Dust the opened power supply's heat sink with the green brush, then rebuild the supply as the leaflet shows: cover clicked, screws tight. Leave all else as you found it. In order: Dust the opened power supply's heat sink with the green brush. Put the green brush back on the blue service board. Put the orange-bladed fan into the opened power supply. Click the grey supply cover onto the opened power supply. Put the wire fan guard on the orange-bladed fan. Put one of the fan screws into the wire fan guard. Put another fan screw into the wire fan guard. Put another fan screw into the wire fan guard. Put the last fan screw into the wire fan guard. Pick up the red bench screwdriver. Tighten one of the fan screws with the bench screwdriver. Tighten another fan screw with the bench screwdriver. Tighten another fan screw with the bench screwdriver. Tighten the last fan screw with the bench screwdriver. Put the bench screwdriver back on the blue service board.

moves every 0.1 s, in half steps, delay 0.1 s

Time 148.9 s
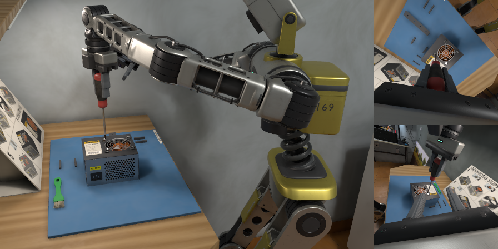C524 R444587548481533408413451501052e516601618 L440594515501600500570499429029e491557467

L493518503502610501500
L495518504503612502500
L495518504503602502500
L495510504504558500500
L494502506503506499500
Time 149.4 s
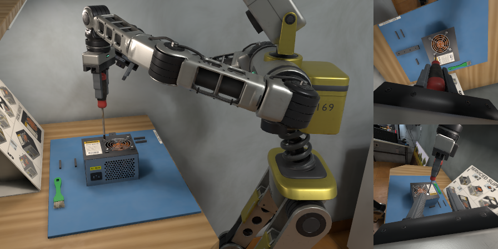C524 R444587548481533408413451501052e516601618 L440594514500600499470499405029e490557467

L497500505503452499500
L500498500500414500500
L501498498500398500500
L500500500500394500500
L500500500500394500500
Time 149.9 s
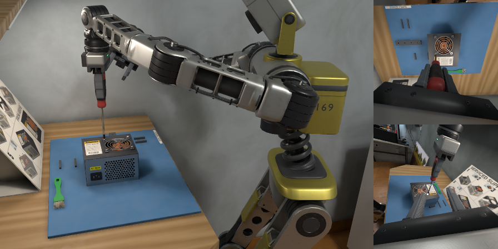C524 R443587548481533408413452501052e516601618 L439594515501600500515500401029e490557467

L500500500500394500500
L498500499500394500500
L500500500500394500500
L500500500500394500500
L500500500500394500500
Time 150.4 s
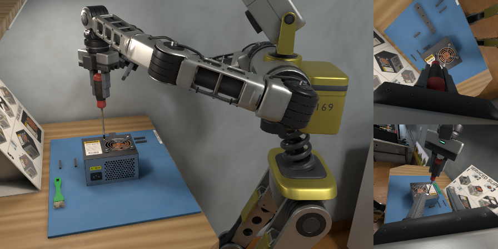C524 R443587548481533408413452501052e516601618 L439595515500600501586500449029e490557467

L500500500500394500500
L500498500498394499500
L501498498498394499500
L502500501500394500500
L500500500500394500500
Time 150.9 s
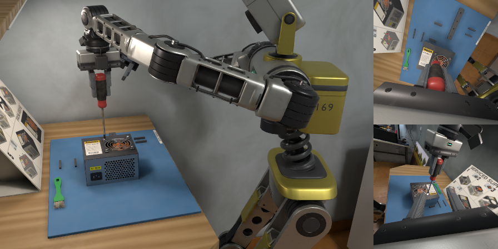C524 R443587548481533408413452501052e516601618 L439594515500600500586500551029e491556467

L500500500500394500500
L500500500500392500500
L501500498500392500500
L501500498501394498500
L502500501501394498500e502490501
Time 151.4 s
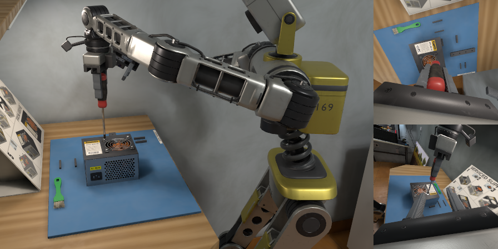C524 R443587548481533408413452501052e516601618 L439594515500600500504500600029e491556466

L501500503498394499500
L501500503498402499500
L500500500500438500500
hold
L500500500500496500500
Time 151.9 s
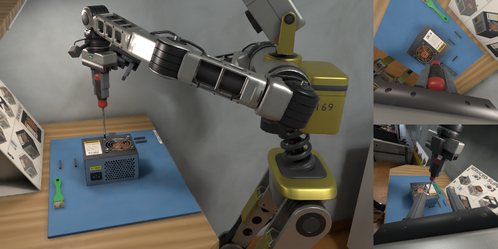C524 R443587548481533408413452501052e516601618 L440594515500600500430500571029e491554467

hold
hold
L500500500502456501500
L500500500500420500500
L500508500501440498500
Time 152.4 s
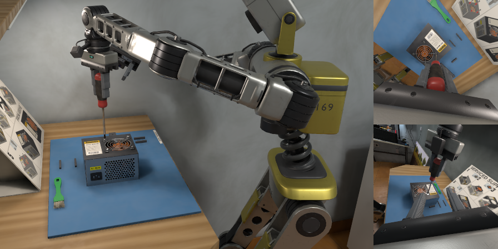C524 R443587548481533408413452501052e516601618 L440594515500600500419500559029e491554466

L500516500500484500500
L499514502502540501500
L499514502501586498500
L499514502501606498500
L499514502501610498500
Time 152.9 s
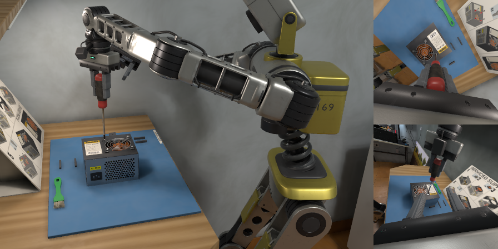C524 R443587548481533408413451501052e516601618 L440595514500600500421500561029e491554466

L499512502501610498500
L499512502501610498500
L501512503501612498500
L502512501501612498500
L502512501501610498500
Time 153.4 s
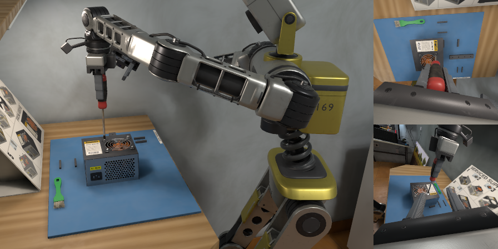C524 R443587548481533408413451501052e516601618 L439595515500600500508500600029e491555466

L500512500501610498500
L499512502501610498500
L499512502499610497500
L499512502498612499500
L500512500500612500500
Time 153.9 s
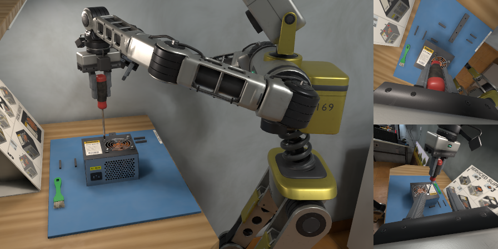C524 R443587548481533408413451501052e516601618 L439595515500600501583500556029e491556466

L500512500500610500500
L498512499501610498500
L498512499500610500500
L500512500500610500500
L499512502500610500500
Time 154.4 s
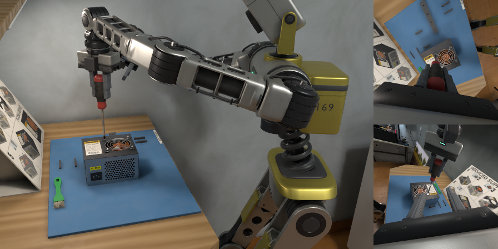C524 R443587548481533408413451501052e516601618 L440595515500600501588501452029e490557466

L497512501500610500500
L497512501500610500500
L497512501500612500500
L499512502500612500500
L499512502500602500500
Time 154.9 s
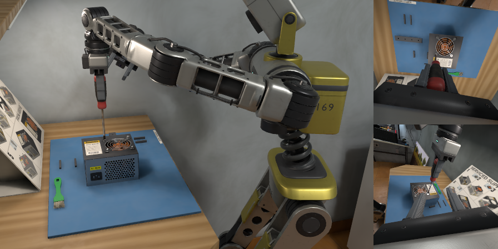C524 R443587548481533408413451501052e516601618 L440595515500600501517501402029e490558466

L499504502500558500500
L497496501500506500500
L497494501500452500500
L500496500502414501500
L500498500500398500500
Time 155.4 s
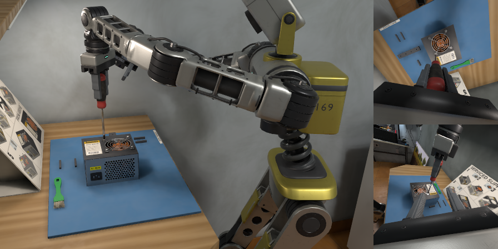C524 R443587548481533408412452501052e516601618 L439595515501600500470500405029e490558467

L498500499500394500500
L500500500500394500500
L500500500500394500500
L500498500500394500500
L500500500500394500500
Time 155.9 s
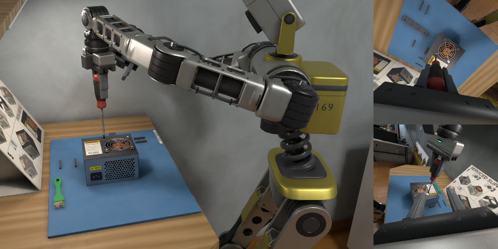C524 R443587548481533408413452501052e516601618 L439595515500600500560500420029e490557467

L501500498500394500500
L501500498500394500500
L500500500500394500500
L500500500500394500500
L500498500501394498500
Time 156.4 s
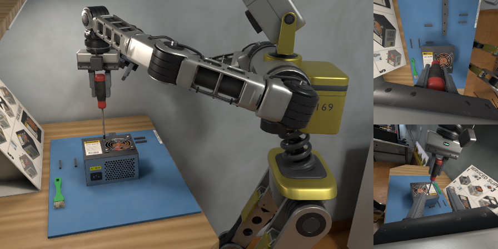C524 R443587548481533408413452501052e516601618 L439595515500600500600500505029e490557466

L500498500501394498500
L502500501498394499500
L502500501498394499500
L502500501500394500500
L500500500500394500500
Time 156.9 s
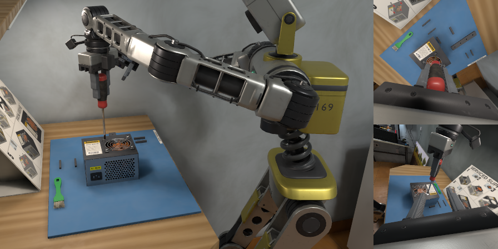C524 R443587548481533408413452501052e516601618 L439595515500600500551500586029e491556466

L500500500501394498500
L500500500501394498500
L502500501500394500500
L502500501498394499500
L500500500499394497500e505492503
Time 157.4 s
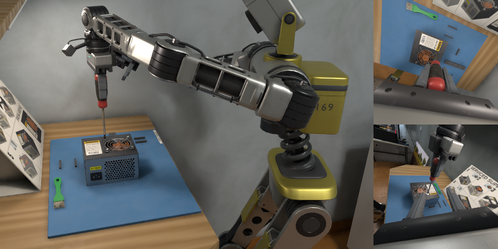C524 R443587548481533408413452501052e516601618 L440595515500600500449500586029e491555466

L500502500501400498500
L500512500500436500500
L502520501
L501518503
hold
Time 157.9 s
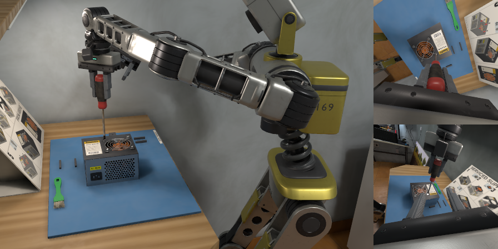C524 R443587548481533408413451501052e516601618 L440595514500600500406500535029e491554466

hold
L499518502501544498500
L499518502501590498500
L499518502501608498500
L499518502501610498500
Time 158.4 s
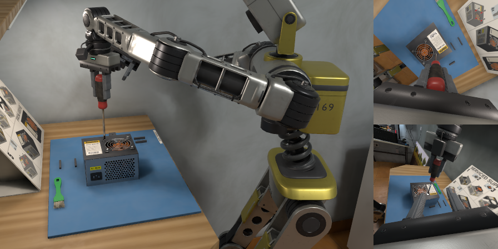C524 R444587548481533408413451501052e516601618 L440595514499600500421499561029e491554466

L499518502501612498500
L499518502501612498500
L499518502499610497500
L499518502499610497500
L499518502499610497500
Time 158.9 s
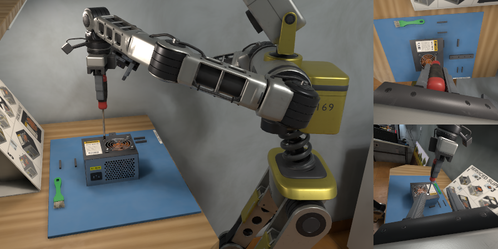C524 R444587548481533408413451501052e516601618 L440595514499600500498500600029e491556465

L500518500501612498500
L500518500501612498500
L500518500499610497500
L499518502499610497500
L499518502499610497500
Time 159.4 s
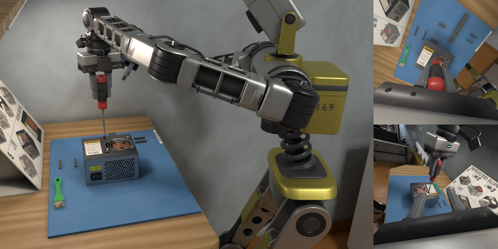C524 R444587548481533408413451501052e516601618 L440596515499600501583500556029e490556465

L500518500499612497500
L500520500499612497500
L498520499499610497500
L498520499499610497500
L498520499500610500500
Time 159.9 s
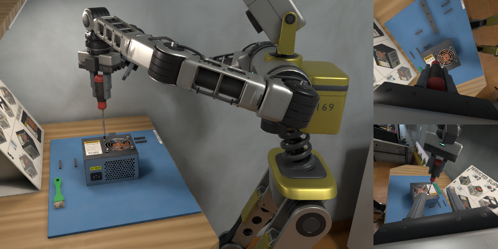C524 R444587548481533408413451501052e516601618 L440596515500600501588501452029e490557466

L498520499500610500500
L497520501498610499500
L497520501498612499500
L497520501500612500500
L497520501501604498500
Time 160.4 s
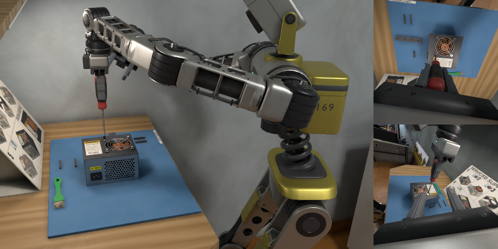C524 R444587548481533408413451501052e516601618 L440596515500600500517500401029e490558466

L497520501501566498500
hold
L497520501501506498500
hold
hold
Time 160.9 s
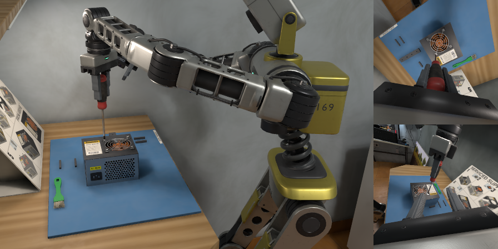C524 R444587548481533408413451501052e516601618 L440596515500600501460500409029e490558466

L497512501501494498500
L497506501501486498500
L499498502
L499494502500490500500
L499492502500456500500
